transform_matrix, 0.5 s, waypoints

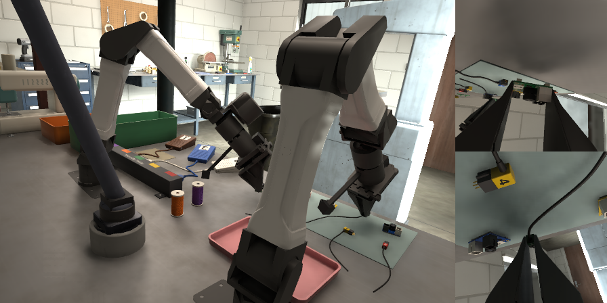R 479 -264 32, 61 -3 -79, 10 99 4, 8. L 381 -16 30, 47 -54 -70, 78 62 4, 37. Camera -216 -507 367, 66 68 -31, 73 -67 8
right matrix: -0.789 0.096 0.607 0.479 0.101 0.995 -0.026 -0.264 -0.606 0.041 -0.794 0.032; gripper: 0.008
left matrix: -0.410 0.784 0.466 0.381 0.566 0.619 -0.544 -0.016 -0.715 0.041 -0.698 0.030; gripper: 0.037

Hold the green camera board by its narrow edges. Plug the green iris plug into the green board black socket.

right matrix: -0.868 0.278 0.412 0.478 0.414 0.864 0.287 -0.162 -0.276 0.420 -0.865 0.119; gripper: 0.000
left matrix: -0.067 0.781 0.621 0.404 0.637 0.513 -0.576 0.023 -0.768 0.357 -0.531 0.113; gripper: 0.027
